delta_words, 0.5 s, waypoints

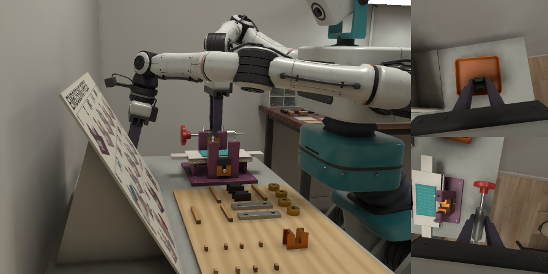R 34 250 1196, 0 100 0, -19 0 98, 29. L -195 297 1031, -22 97 -4, -19 0 98, 34. Base. Camera 1122, 0 21 98, 100 -2 0

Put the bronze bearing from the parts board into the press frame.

R up 2 close 10 L right 4 up 26 close 1 B500500500
